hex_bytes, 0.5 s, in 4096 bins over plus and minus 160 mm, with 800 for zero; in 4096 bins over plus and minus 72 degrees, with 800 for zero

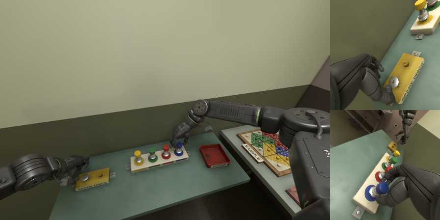R 69 477 413, 2 100 0, -97 2 -24, 32, tips 12 17 104, 20 61 105, 5 62 105, -8 34 55, -18 33 50. L -330 504 287, 0 100 0, -14 0 -99, 23, tips 13 -14 90, 14 -64 92, 5 -37 62, -8 -34 55, -18 -33 50. Base. Camera 1321, 0 56 83, 100 0 0

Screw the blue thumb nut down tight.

7FF7FD7FD7F6806661E658038297FF8027D47FD8007AB8018007F2805800800800800800800800800800B45800800800800800800800800800800800800800800800800800800
